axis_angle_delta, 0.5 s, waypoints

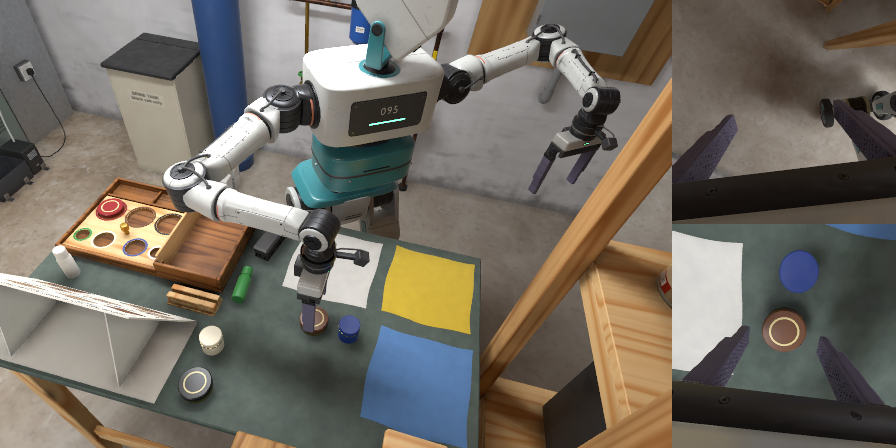R 452 -292 71, 0 0 -100, 81 -58 0, 90. L 341 452 152, 0 0 -100, 0 -100 0, 128. Base. Camera 930 -493 898, -62 30 -73, 37 93 7

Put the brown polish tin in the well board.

right position: 0.0 0.0 -4.4; rotation: 0.40 -0.89 0.22 0.2
base: 0.0 0.0 0.0
